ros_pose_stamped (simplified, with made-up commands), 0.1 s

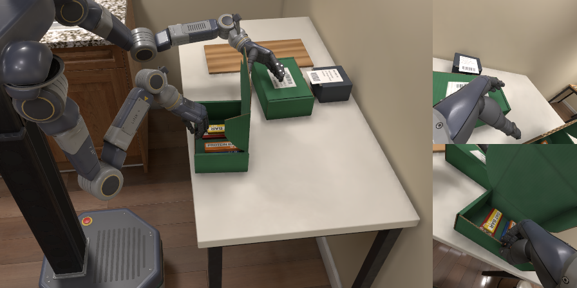R 423 -16 67, 1 0 -100, 100 -7 1, 0, tips 15 40 123, 22 52 124, 4 52 124, -12 52 122, -28 52 109. L 668 140 143, -7 -90 -42, -100 7 0, 96, tips 15 12 123, 22 -105 124, 4 -106 125, -13 -107 122, -28 -104 102. Base. Camera 374 -983 973, 8 70 -71, 99 -12 0
right_pose: {position: {x: 0.4228, y: -0.0156, z: 0.0672}, orientation: {x: 0.732, y: 0.682, z: 0.005, w: 0.002}}
right_gripper: {position: 0.0000}
right_thumb: {thumb_x: 0.0149, thumb_y: 0.0403, thumb_z: 0.1234}
right_index: {index_x: 0.0223, index_y: 0.0521, index_z: 0.1244}
right_middle: {middle_x: 0.0041, middle_y: 0.0523, middle_z: 0.1236}
right_ring: {ring_x: -0.0122, ring_y: 0.0522, ring_z: 0.1220}
right_little: {little_x: -0.0283, little_y: 0.0520, little_z: 0.1091}
left_pose: {position: {x: 0.6675, y: 0.1395, z: 0.1428}, orientation: {x: 0.574, y: -0.617, z: 0.366, w: 0.395}}
left_gripper: {position: 0.0960}
left_thumb: {thumb_x: 0.0153, thumb_y: 0.0119, thumb_z: 0.1231}
left_index: {index_x: 0.0216, index_y: -0.1054, index_z: 0.1243}
left_middle: {middle_x: 0.0042, middle_y: -0.1065, middle_z: 0.1251}
left_ring: {ring_x: -0.0126, ring_y: -0.1069, ring_z: 0.1216}
left_little: {little_x: -0.0284, little_y: -0.1040, little_z: 0.1024}
base: {forward: 0.0000, left: 0.0000, turn_left: 0.000}

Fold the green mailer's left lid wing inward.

right_pose: {position: {x: 0.4222, y: -0.0159, z: 0.0559}, orientation: {x: 0.733, y: 0.680, z: -0.001, w: -0.001}}
right_thumb: {thumb_x: 0.0192, thumb_y: 0.0721, thumb_z: 0.1065}
right_index: {index_x: 0.0194, index_y: 0.0371, index_z: 0.1174}
right_middle: {middle_x: 0.0049, middle_y: 0.0463, middle_z: 0.1207}
right_ring: {ring_x: -0.0117, ring_y: 0.0474, ring_z: 0.1197}
right_little: {little_x: -0.0266, little_y: 0.0503, little_z: 0.1082}
left_pose: {position: {x: 0.6687, y: 0.1396, z: 0.1422}, orientation: {x: 0.574, y: -0.617, z: 0.365, w: 0.395}}
left_thumb: {thumb_x: 0.0155, thumb_y: 0.0114, thumb_z: 0.1232}
left_middle: {middle_x: 0.0042, middle_y: -0.1057, middle_z: 0.1253}
left_ring: {ring_x: -0.0126, ring_y: -0.1072, ring_z: 0.1214}
left_little: {little_x: -0.0284, little_y: -0.1041, little_z: 0.1023}
base: {forward: 0.0001, left: 0.0000, turn_left: 0.000}
